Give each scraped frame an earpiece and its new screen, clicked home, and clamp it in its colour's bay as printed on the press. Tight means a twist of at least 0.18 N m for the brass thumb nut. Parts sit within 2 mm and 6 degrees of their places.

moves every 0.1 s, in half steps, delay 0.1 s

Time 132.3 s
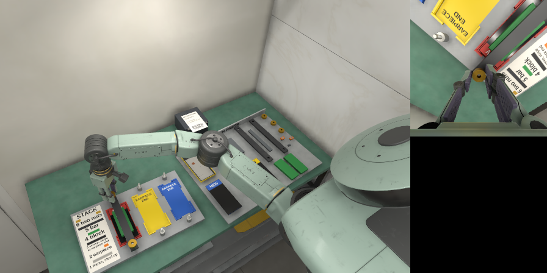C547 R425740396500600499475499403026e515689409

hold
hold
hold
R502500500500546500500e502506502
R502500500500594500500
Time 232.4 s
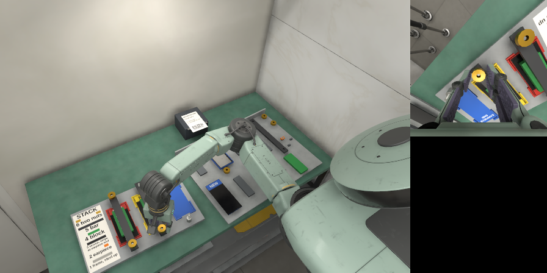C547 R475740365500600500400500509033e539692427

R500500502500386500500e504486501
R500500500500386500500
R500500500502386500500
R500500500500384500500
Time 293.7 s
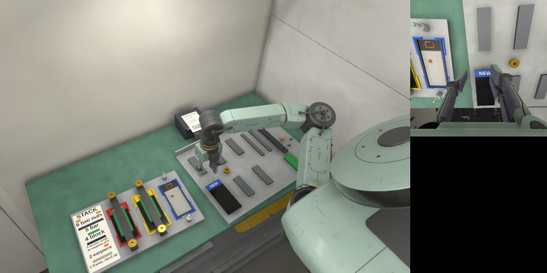C547 R515732421499600500585500553047e602673431

R598496567500498498490
R594496564
R592498564500498500494
R596498565
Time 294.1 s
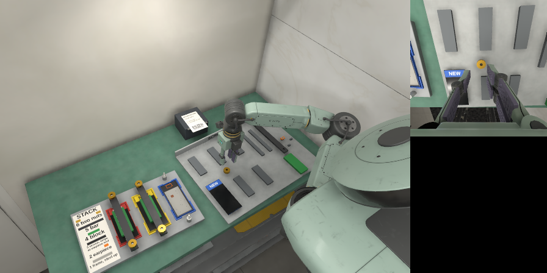C547 R535731435500600500584500554033e622678425

R598500567500498498496
R596502565500498498500
R594504564
R596506565
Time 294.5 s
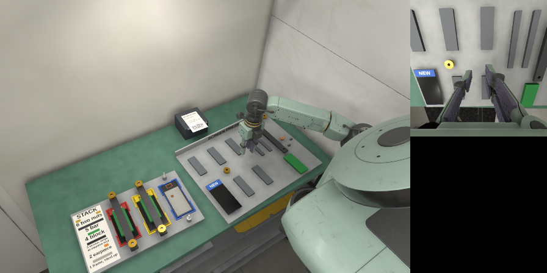C547 R555731448500600500584500555027e637682416

R596506565500498498500
R596506565
R596508567e528522476
R594510566502498500500e523520479
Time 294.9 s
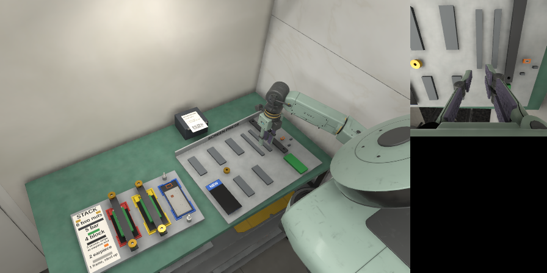C547 R575732462500600499583501556027e646685409

R596510567e516514485
R594508564500498498500
R589510559
R560520542502498498500
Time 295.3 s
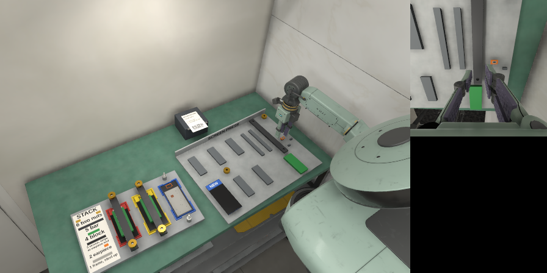C547 R595734476500600499582501557027e649688405

R532530524
R510522508
hold
hold
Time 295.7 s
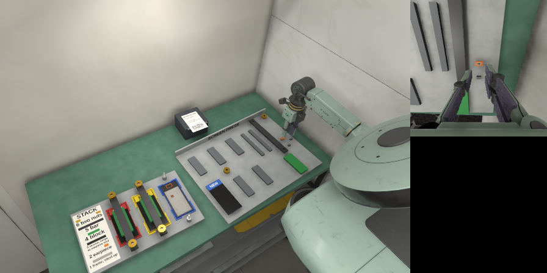C547 R602738480500600500582500558027e650691405

hold
hold
hold
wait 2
R500516502
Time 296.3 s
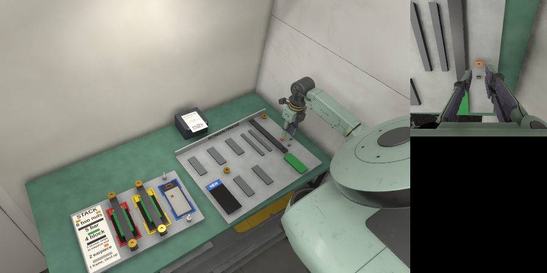C547 R602738480500600500582500557027e650691405

R500532502
R500538500
R500534500
R500530500
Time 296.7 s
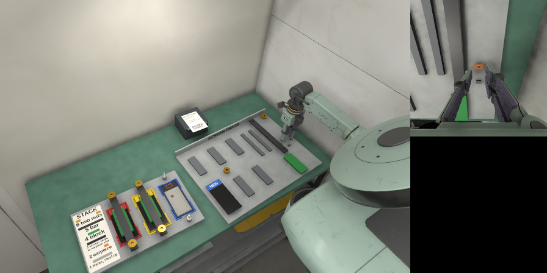C547 R602744480500600500582500558027e651693405

R500524500
hold
hold
R500500500
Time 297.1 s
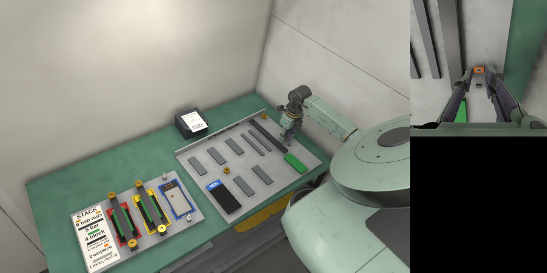C547 R602748480500600500582500557027e651696404

hold
R500500500500500500491
hold
hold
hold
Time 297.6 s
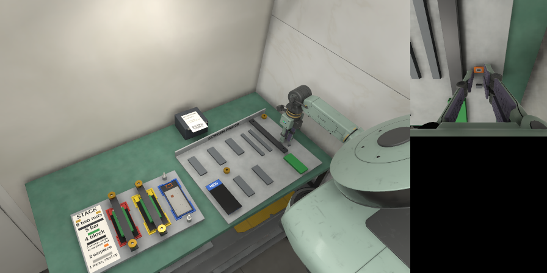C547 R602748480500600500582500557020e651696404

hold
hold
R500478500
R497452497
R478434489
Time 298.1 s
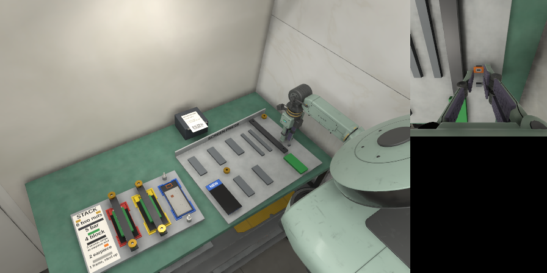C547 R602746480500600500582500557020e651695404

R456432478500502500500
R433452462
R414472452
R407488448498502500500
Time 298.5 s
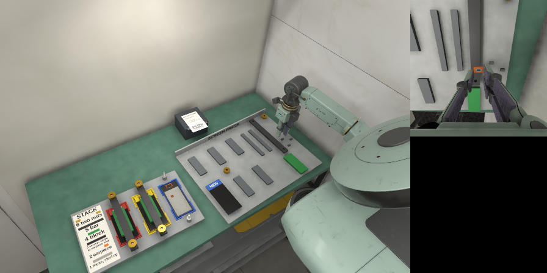C547 R591734474500600501582499557020e649688405

R403492447e478496524
R403494447
R405494448500502502500
R405492448
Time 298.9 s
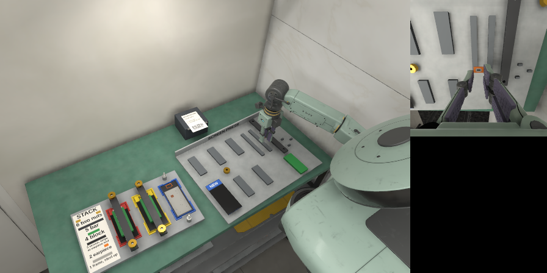C547 R571732463501600500583499556020e644686410

R403494447
R403496447
R407498448498502500500
R407498448
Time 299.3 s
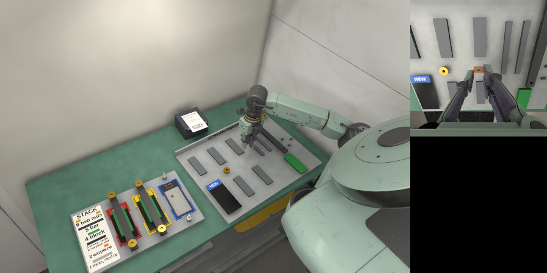C547 R551731452501600501584499555020e635683418

R403500447500502502500
R403500447500502502500
R404502445e422494538
R403502447500502502500
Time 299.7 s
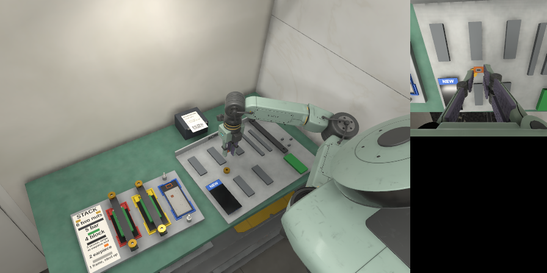C547 R531731441501600500584499554020e622679425

R407504448
R405504448500502502500
R405508448
R403508447
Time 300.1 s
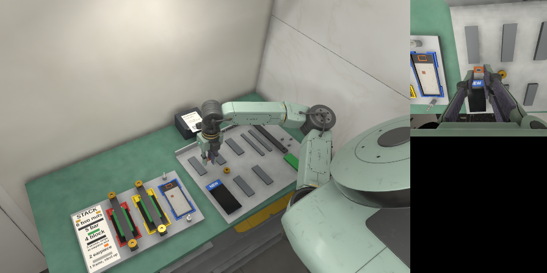C547 R511732430500600500585500552020e604677432

R403508447500502500500
R407506448
R405508448500502502500
R411518451
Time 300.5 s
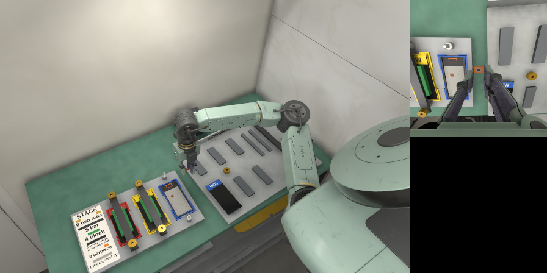C547 R491733419501600500586499552020e582675434

R421528458e417516496
R453538473e449522499
R480540489e479524503
R496528499
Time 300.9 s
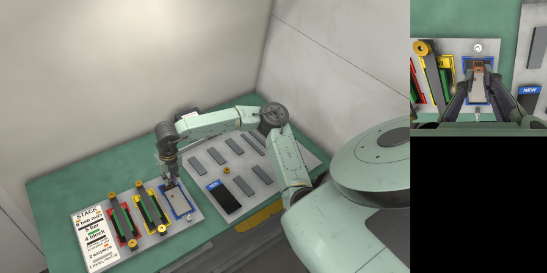C547 R477740412501600500586500551020e565677434

hold
hold
hold
hold
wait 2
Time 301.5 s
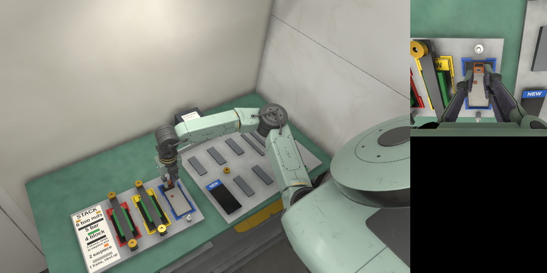C547 R477742412500600500586500551020e565679434

R500516500
R500530500500502500500
R500532500
R500522500
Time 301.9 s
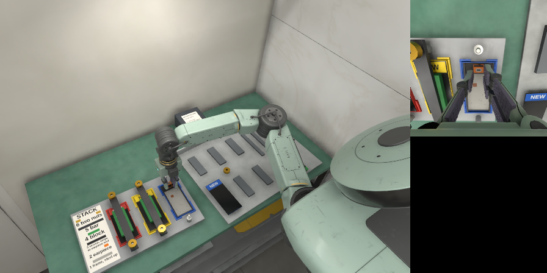C547 R477746412500600500586500550020e565681435

R500512500
hold
hold
R500500498500500500505
hold
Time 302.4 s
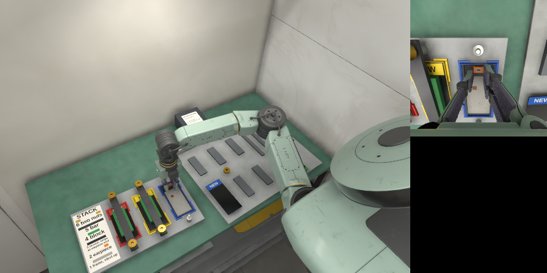C547 R477748412500600500586500550020e565682435

hold
hold
hold
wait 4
R502478500
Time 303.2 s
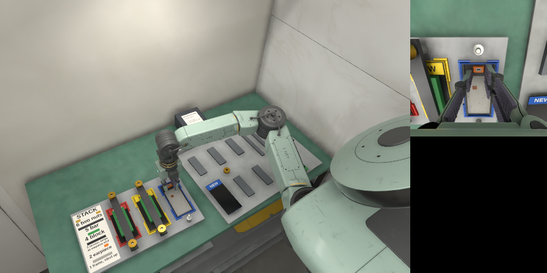C547 R477748412500600500586500550025e565682435

R506454501500500500511
R523436497500498500500
R545434492500498500531
R574450488500496500500
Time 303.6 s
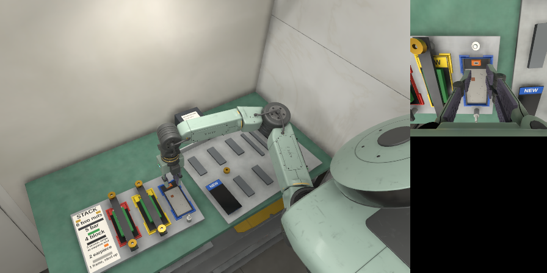C547 R480738411500600500586500551034e567678434

R593474486500496498532
R604492485498496498500
R606498483498496500519
R609502481498496500500e605510491
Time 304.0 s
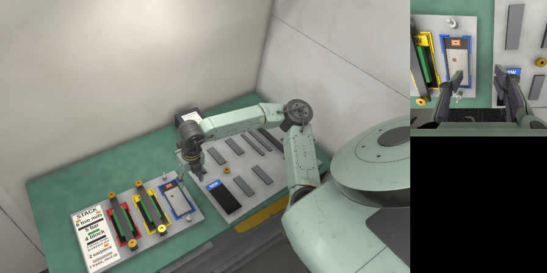C547 R500733408500600500585500553069e584673434

R604504483500496498500e602512486
R602508484500496498500e599514479
R596510485498496498500e594518476
R568518489498496498500
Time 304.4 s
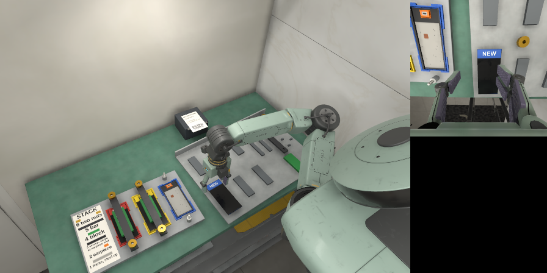C547 R522734405499600501583500556075e606675431

R536524494
R513518497
R504508499
hold
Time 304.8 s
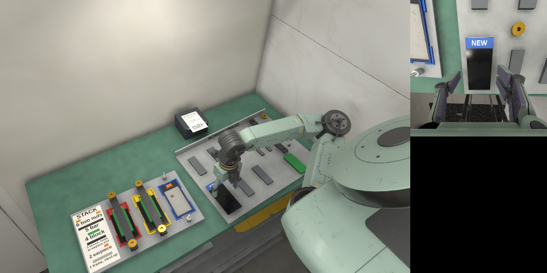C547 R529737403500600500582500557075e616679428

hold
hold
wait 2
R502518500
R502536500
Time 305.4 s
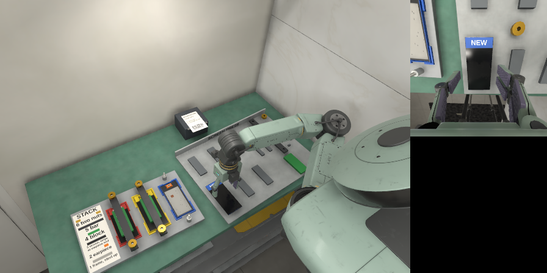C547 R529738403500600500582500557075e616679428

R502546500
R500544502
R500536500
R500526500
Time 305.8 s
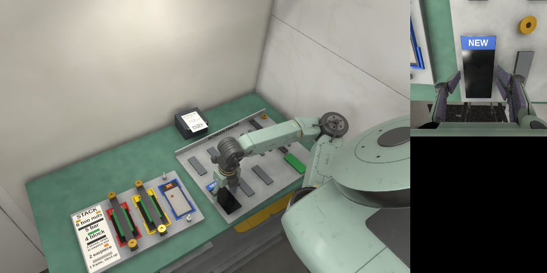C547 R529747404501600500582499557075e616682429

R500514500
hold
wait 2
R500498500500498500489
hold
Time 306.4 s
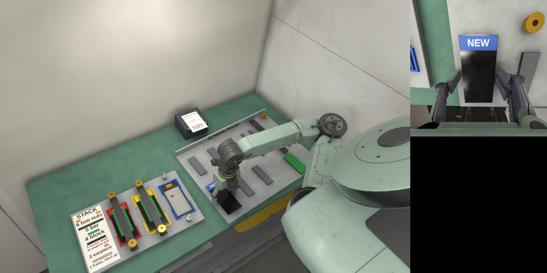C547 R529749404500600500582500557075e616684430

R500500500
hold
hold
hold
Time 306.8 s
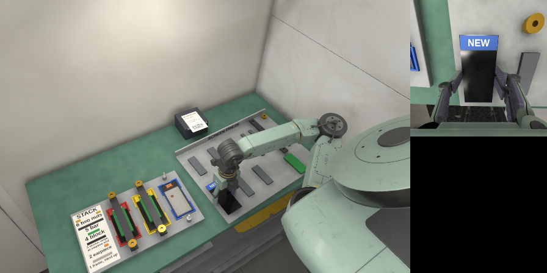C547 R529749404500600500582500558066e616684429

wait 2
R500480500
R496456499
R480436498500502500500
R460432497
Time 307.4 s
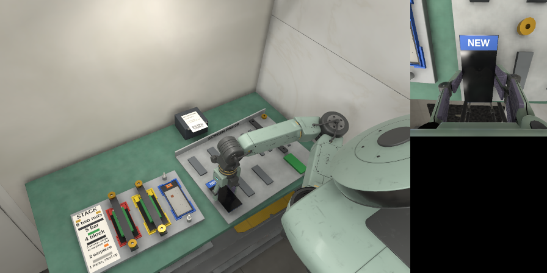C547 R529743403500600500582500557066e616682429

R431448497500504500500
R411472494500504500500
R399488492498506500500e390490522
R397496493500506502500e392494515
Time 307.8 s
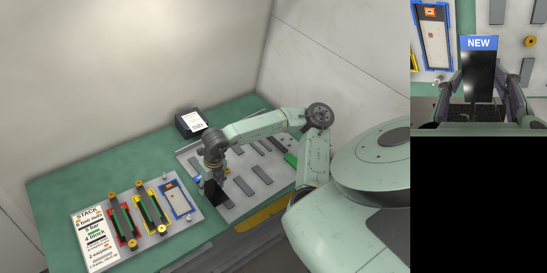C547 R513734403501600500583499555066e601674432

R395502493500506502500e393496509
R399508492
R409522494500504502500
R427536496502504502500
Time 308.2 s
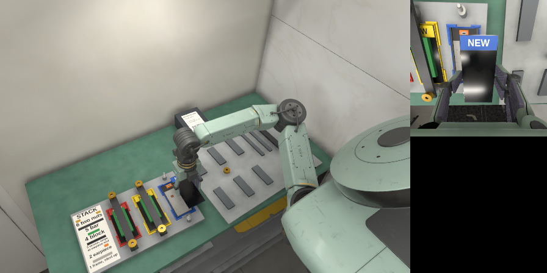C547 R492735401501600499585500552066e578673434

R457544499
R482542498
R498528502
hold
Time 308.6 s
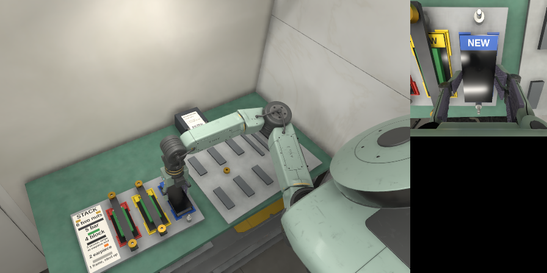C547 R484743400500600500586500551066e568676434

hold
hold
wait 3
R500510498
R500518498
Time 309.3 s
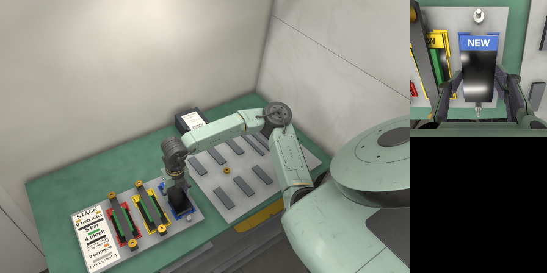C547 R484744400500600500586500551066e568677434

R500520500
R500516500
hold
hold
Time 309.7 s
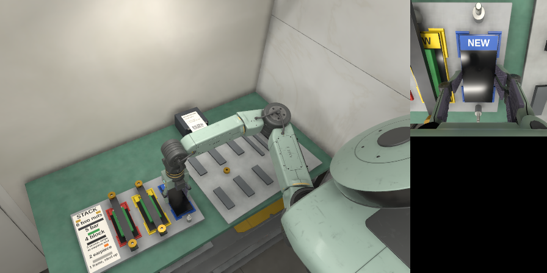C547 R484747400500600500586500551066e568679435

R500502500
hold
R500502500500500500506
hold
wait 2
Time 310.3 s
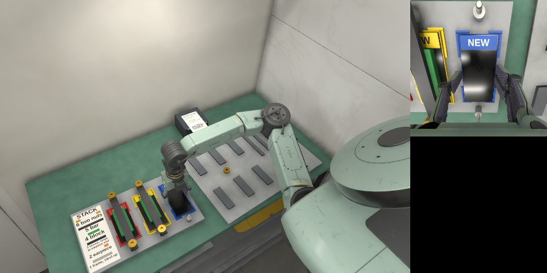C547 R484748400500600500586500551071e567679435

hold
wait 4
R500492500
R500488500
R500490500
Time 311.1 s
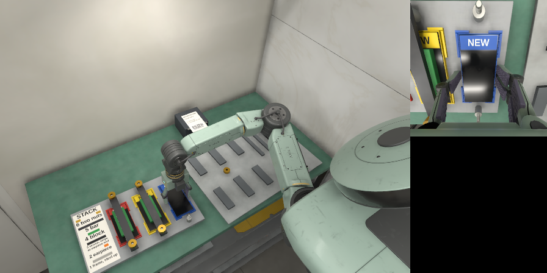C547 R484747400500600500586500551072e568679435

R500496500
hold
R500500500500500500470
hold
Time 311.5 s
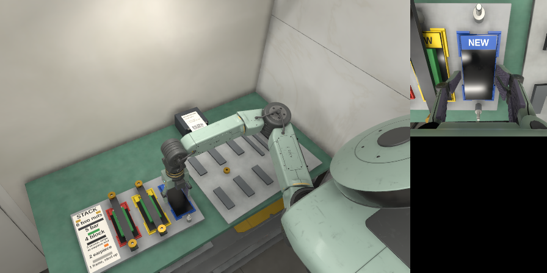C547 R484746400500600500586500551072e568678434

hold
hold
hold
hold
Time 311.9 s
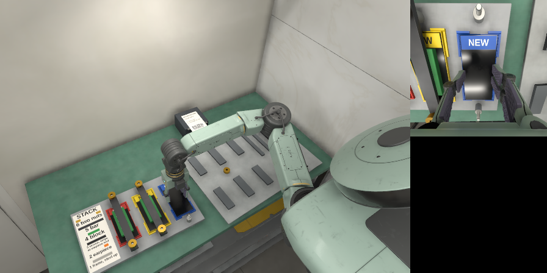C547 R484746400500600500586500551050e568678434

hold
R500504500
R500510500
R500514500
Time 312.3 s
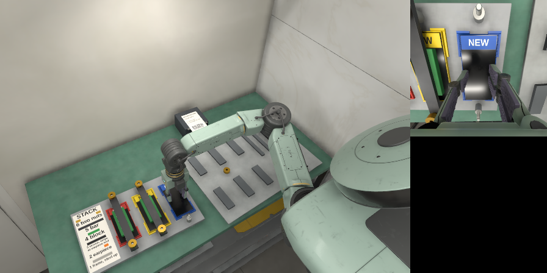C547 R484746400500600500586500551042e568678434

R500516500
R500522500
R500526500
R500526500
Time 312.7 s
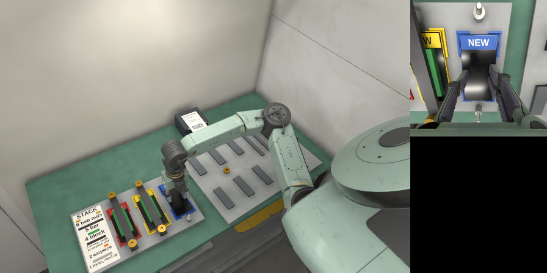C547 R484747400500600500586500551043e567678435

hold
hold
R500502500
R502476500
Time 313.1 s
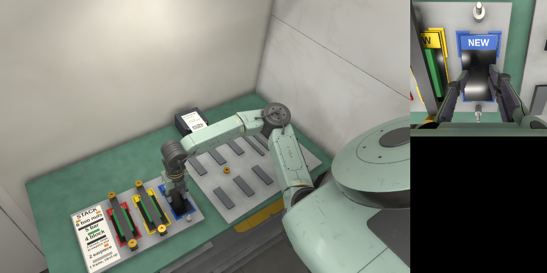C547 R484747400500600501586500551043e567678434

R513444505
R530422511500500500503
R558436523e567478501
R583464533500498500503
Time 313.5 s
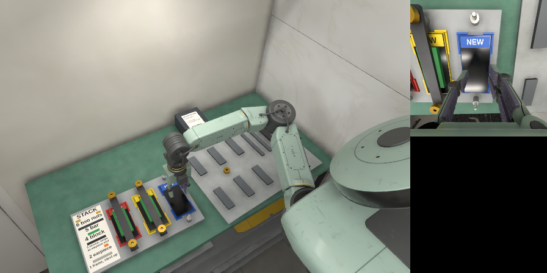C547 R487737401500600500586500551044e571674434

R600480539
R602488537
R604492538498498498500
R602494537498498498503
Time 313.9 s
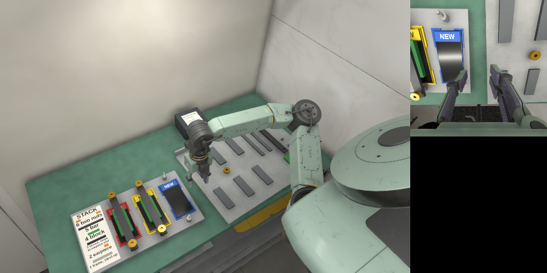C547 R506731409499600500586500552047e594673433

R604494540e613524472
R604494540500498500500
R606496540
R602498539500498498500
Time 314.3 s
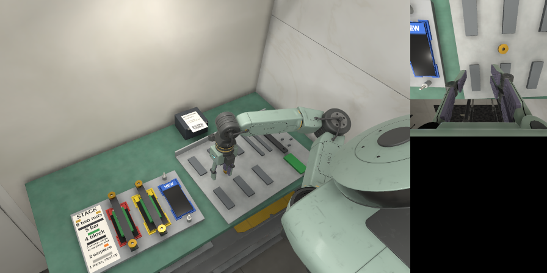C547 R528730417499600500585501553050e618678427

R606500540500498498500
R604500540500498498503
R602502539500498498500e584508429
R602504539500498498500e575496423
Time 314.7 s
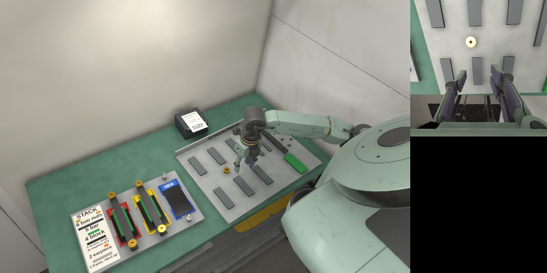C547 R550730425499600500584501554050e639683415

R604504540500498498500e569506423
R604504540e560510425
R600508539500498498500e550490423
R602508539500498498500e541488427
